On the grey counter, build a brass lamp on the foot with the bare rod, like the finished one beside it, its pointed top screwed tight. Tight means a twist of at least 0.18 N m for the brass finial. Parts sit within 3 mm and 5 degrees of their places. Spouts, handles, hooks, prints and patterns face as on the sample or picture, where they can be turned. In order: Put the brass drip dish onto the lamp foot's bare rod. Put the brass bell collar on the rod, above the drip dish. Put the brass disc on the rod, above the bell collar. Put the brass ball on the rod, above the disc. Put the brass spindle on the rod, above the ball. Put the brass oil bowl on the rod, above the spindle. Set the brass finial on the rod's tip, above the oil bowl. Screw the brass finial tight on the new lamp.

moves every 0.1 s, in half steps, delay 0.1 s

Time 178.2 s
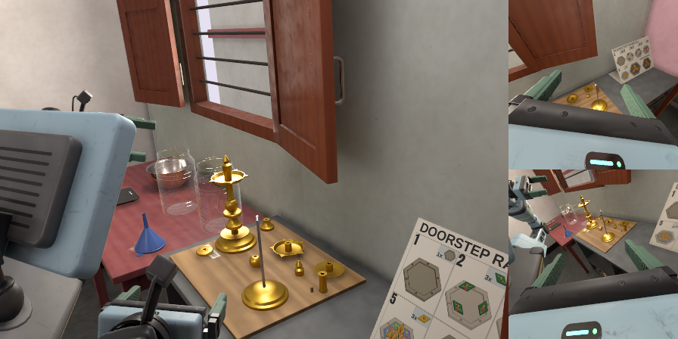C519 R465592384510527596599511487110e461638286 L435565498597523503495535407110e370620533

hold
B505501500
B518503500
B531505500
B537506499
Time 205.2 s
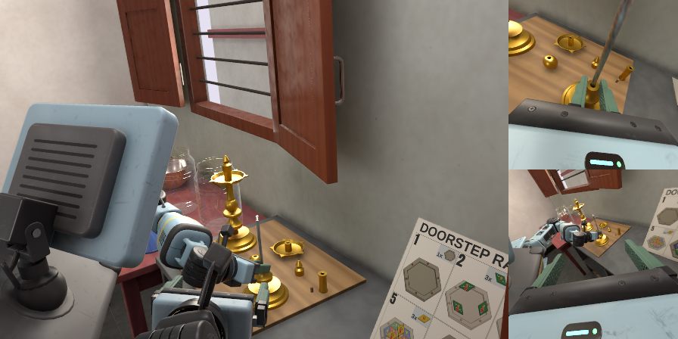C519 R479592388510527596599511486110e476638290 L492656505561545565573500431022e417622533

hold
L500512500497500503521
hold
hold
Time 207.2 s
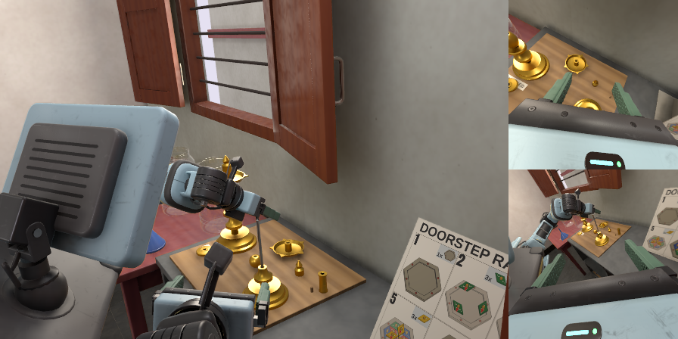C519 R479592388510527596598511486110e476638290 L495624518552564557574500433075e411612534

L446528582492500507500
L437542574494500506500
L432552563495502506500
L429558554
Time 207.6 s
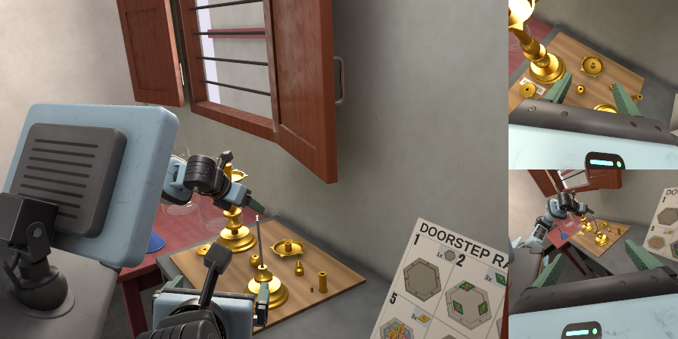C519 R479592388510527596599511487110e476638290 L484629535548570553574500432075e392615537

L426562551499502503500e394524489
L425562549497502503500e398526482
L427560548e400520475
L427560548497502503500e407518471
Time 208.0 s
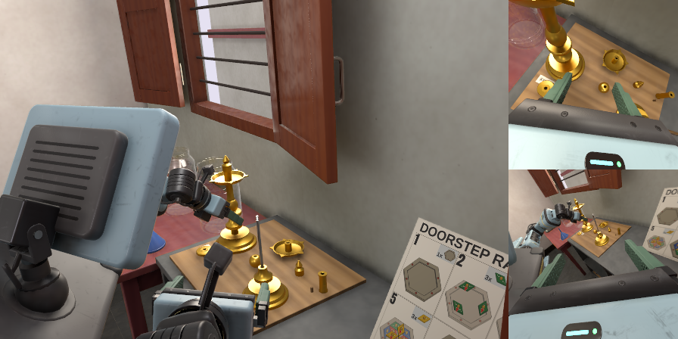C519 R479592388510527596598511486110e476638290 L469642546548572551573500431075e369620535

L425562549
L427562548499502503500
L432558544497502503500
L439550540
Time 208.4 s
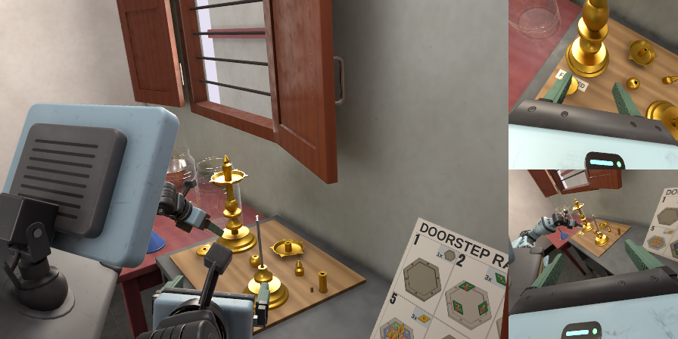C519 R479592388510527596598511487110e476638290 L453655556547573549572500430075e350623527

L455536531
L472522519
L488510508
Le499510498
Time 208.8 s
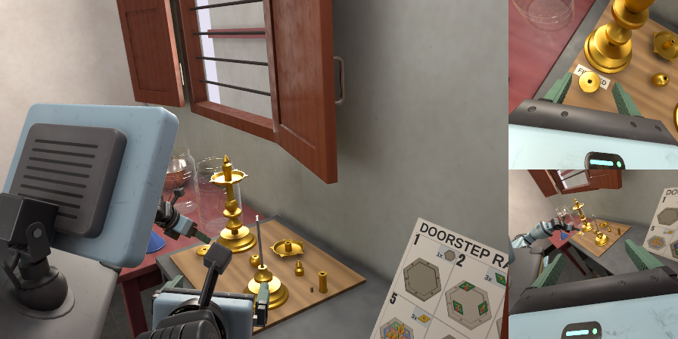C519 R479592388510527596598511486110e476638290 L443663563547574548571500430075e342623522

hold
hold
hold
hold
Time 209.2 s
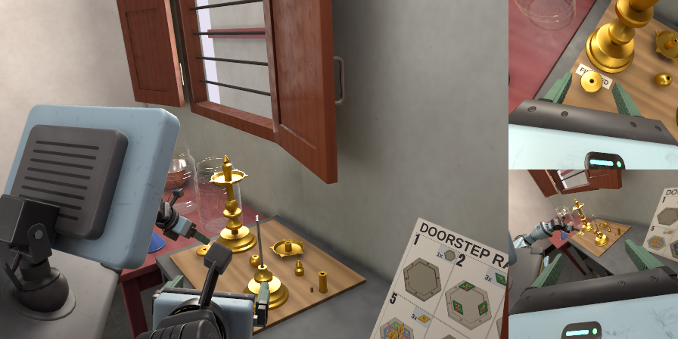C519 R479592388510527596598511486110e476638290 L442664563547574548571500430075e341625521

L503512503
L509528508
L512546511
L512556513498500501500
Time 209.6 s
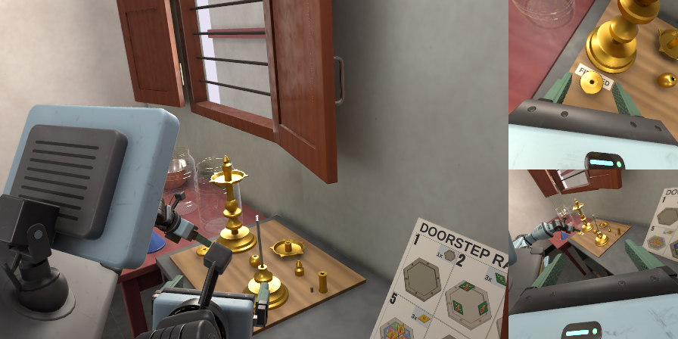C519 R479592388510527596598511486110e476638290 L444668564547574548571500430075e342625522

L510548512
L506532506
L503516501
hold
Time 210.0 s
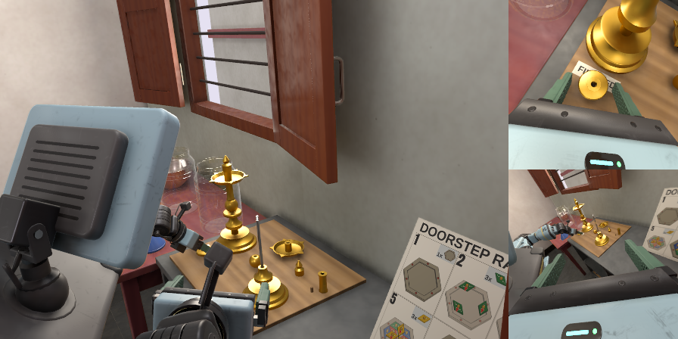C519 R479592388510527596598511486110e476638290 L445677566547575548571500430075e345625524

hold
L500500500500500500466
hold
hold
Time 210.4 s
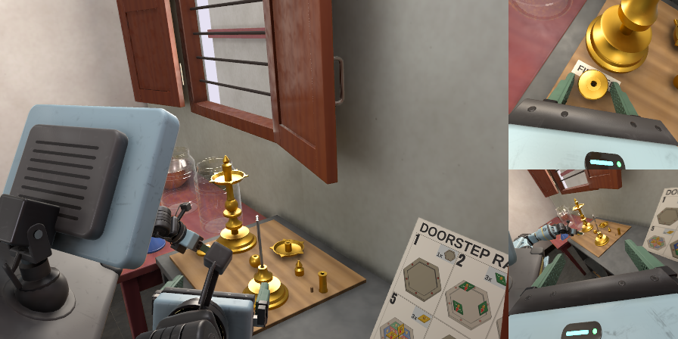C519 R479592388510527596598511486110e476638290 L446677566547574548571500430059e345625524

hold
hold
hold
L500488500
L502472499e496502499
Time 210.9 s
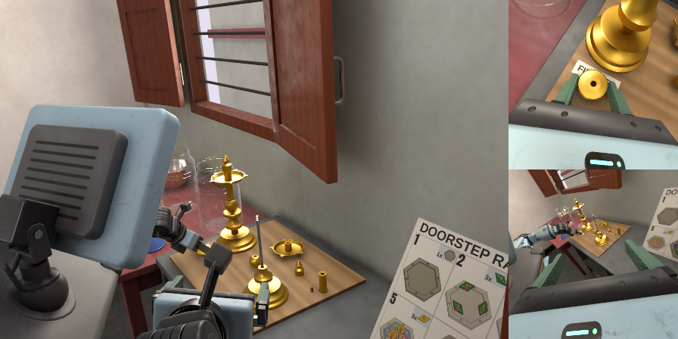C519 R479592388510527596598511486110e476638290 L445677566547575548572500430053e345625524

L506448494500502500500e498502501
L510430484
L521422466500504500500
L532420450502506499500
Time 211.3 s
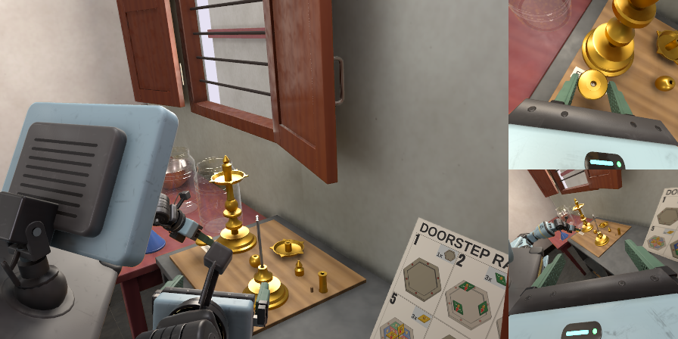C519 R479592388510527596598511487110e476638290 L447665564547575547571500429053e345624524

L539416444502506499500e533498517
L542416441500506500500
L545418438500508500500
L547424435500508500500
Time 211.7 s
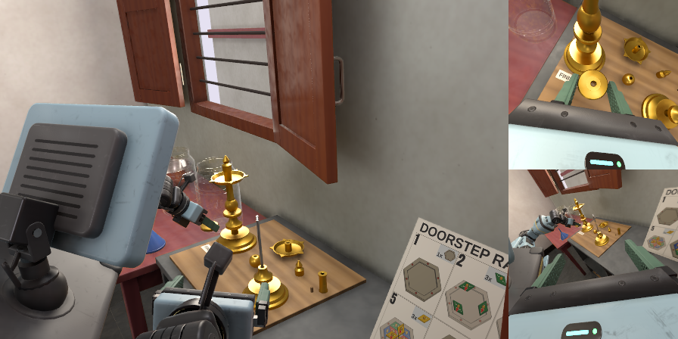C519 R479592388510527596598511486110e476638290 L455647552549574545567500426053e352623528

L548428432500506500500
L551430429500506500500
L555434428500506500500
L557438428499504498500
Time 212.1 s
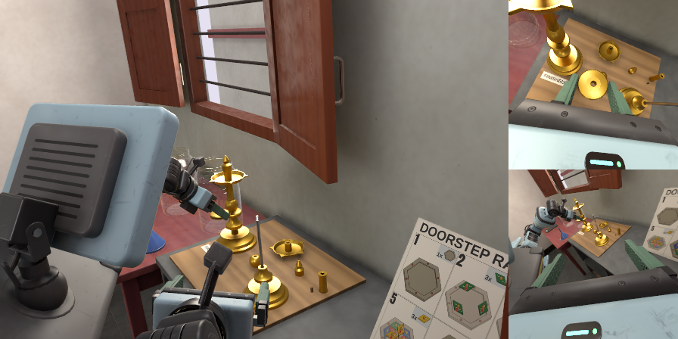C519 R479592388510527596598511486110e476638290 L466631537551575542563500423053e367619534

L557440428499504498500
L556440426500506500500
L557442428500506500500
L555446428500504500500e605464488
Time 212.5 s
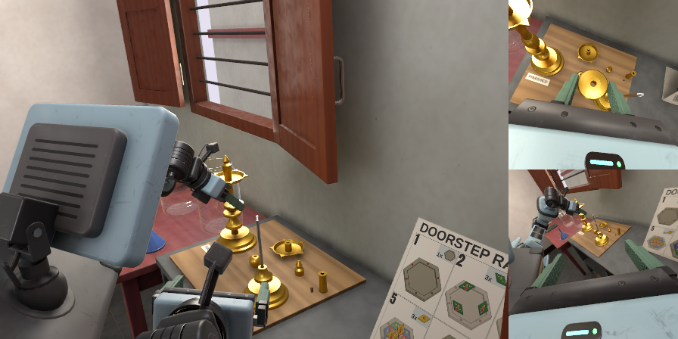C519 R479592388510527596598511486110e476638290 L478618521553575540560500420053e390614537

L551458436500506500500
L545474444499510498500
L537498453499514498500
L528516464500514500500
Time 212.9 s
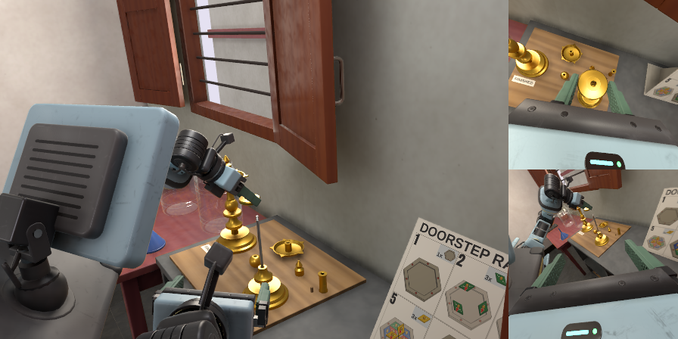C519 R479592388510527596598511486110e476638290 L489611508555575537556500417053e409608534

L516526478
L506524492
L499514498
L498504501
